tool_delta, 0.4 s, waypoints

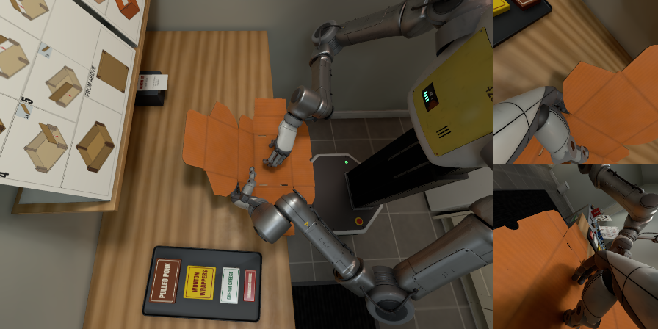R 117 795 334, -44 90 -2, -11 -7 -99, 56, tips 13 14 134, 24 86 136, 7 87 135, -11 87 131. L 8 727 226, 5 33 94, 61 -76 23, 66, tips 12 -12 134, 25 -93 135, 7 -95 135, -11 -97 131. Base. Camera 814, 3 94 34, 100 -3 0

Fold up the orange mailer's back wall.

R510497511499478500496t501505500i503504501m500500500r500500500 L467531502500496549498t499500500i500502500m500501500r499503500 B499501500
